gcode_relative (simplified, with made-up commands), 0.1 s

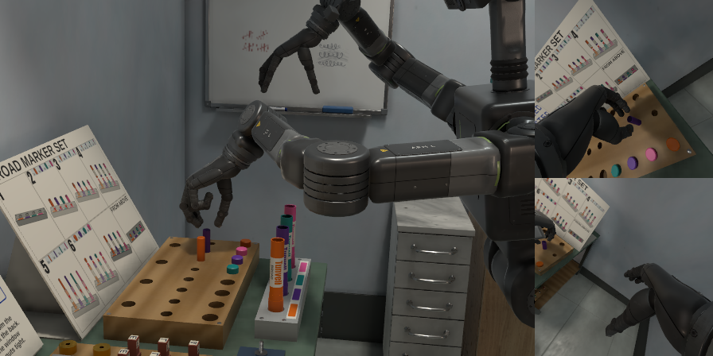R 460 -271 291, 0 0 -100, 100 0 0, 96, tips 15 -12 123, 21 106 124, 4 106 125, -13 107 122, -28 104 102. L 597 33 66, 0 1 -100, -100 6 0, 23, tips 15 -28 124, 23 -66 125, 6 -66 126, -10 -40 66, -21 -39 59. Base. Camera 393 1323 481, 7 -97 -24, -100 -8 3

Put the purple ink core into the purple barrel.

T2 G91 G1 X-0.6 Y0.4 Z-5.2 A-0.2 B0.2 C0.0 S22.6
